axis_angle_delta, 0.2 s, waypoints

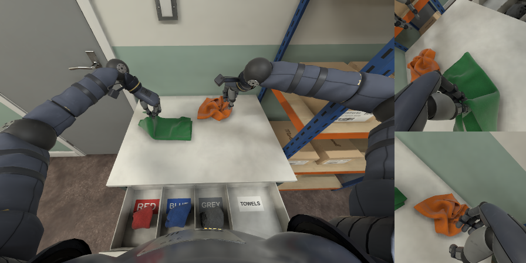R 573 -183 972, 0 0 -100, 100 8 0, 33, tips 15 23 124, 21 71 125, 4 71 125, -13 71 122, -28 73 109. L 591 170 908, 2 16 -99, 14 98 16, 0, tips 15 -40 126, 22 -54 127, 4 -53 125, -12 -47 122, -28 -49 109. Base. Head -5 52. Camera 125 -7 1355, 61 -5 -79, -9 -100 0

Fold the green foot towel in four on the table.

right position: 0.0 0.0 0.0; rotation: 0.00 0.08 -1.00 0.1; gripper: 3.3; thumb: 0.0 0.0 0.0; index: 0.0 0.0 0.0; middle: 0.0 0.0 0.0; ring: 0.0 0.0 0.0; little: 0.0 0.0 0.0
left position: -0.2 -1.6 0.7; rotation: 0.98 -0.18 0.00 2.3; thumb: 0.5 -4.1 -2.2; index: -0.3 2.3 -1.1; middle: 0.1 1.1 -0.6; little: 0.0 0.0 0.0
base: 0.0 0.0 0.0
head: 0.1 0.0
